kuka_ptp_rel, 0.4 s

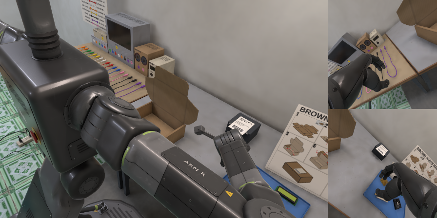R joints 57 89 -80 127 42 -39 51, 390 -338 950, 8 2 -100, 98 17 9, 37, tips 15 21 124, 24 72 125, 6 73 125, -10 40 66, -21 39 59. L joints 56 108 -100 136 -3 -28 89, 287 406 928, 17 1 -99, -99 0 -17, 36, tips 16 -21 124, 23 -72 125, 6 -73 126, -10 -40 66, -21 -39 60. Torso joints 365. Base. Camera -146 -525 1555, 57 55 -61, 72 -69 6

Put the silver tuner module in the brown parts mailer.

R: PTP_REL {A1 0.03, A2 -0.12, A3 0.04, A4 0.05, A5 -0.04, A6 -0.20, A7 0.06}
R: GRIP(36.1)
L: PTP_REL {A1 -0.01, A2 0.00, A3 0.04, A4 -0.16, A5 0.06, A6 0.18, A7 0.00}
L: GRIP(35.9)
SET_base({forward 11.6, left -13.8, turn_left 0.04})
